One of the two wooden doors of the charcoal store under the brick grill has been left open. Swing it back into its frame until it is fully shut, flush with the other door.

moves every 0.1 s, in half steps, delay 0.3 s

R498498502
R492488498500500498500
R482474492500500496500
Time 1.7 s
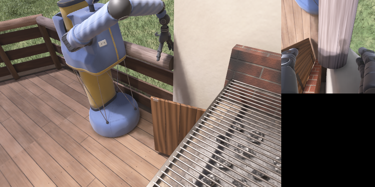C540 R528697598500600500563500578152t500408677i515590678m485590678e465577515

R470464480500500496500
R460462464500500496500
R457470448500502496500e441482447
R455482435498502496500
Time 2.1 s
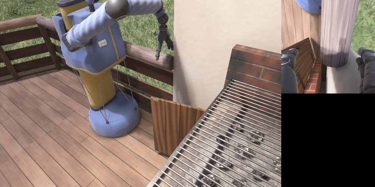C540 R525693597502600500563499578152t500408677i515590678m485590678e462576513

R455496425496504498500
R461512418494506500500
R465526412492506500500e455508453
R469538412490506500500e460510458
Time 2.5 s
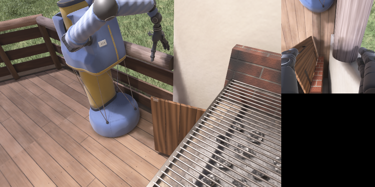C540 R516688584506600500564497577152t500408677i515590678m485590678e449572502

R473546414488508502500e466494478
R479552412488510504500e474486492
R481556416486510504500e486502488
R483562416486508502500e496524478
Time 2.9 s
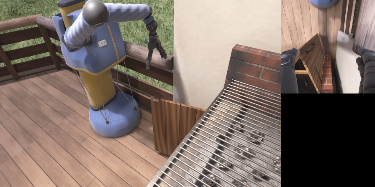C540 R508695563506600494568501574152t500408677i515590678m485590678e439574490

R485566416486508502500e502534476
R487566418486510502500e508536480
R489568422486510502500e512538482
R489570422484508500500
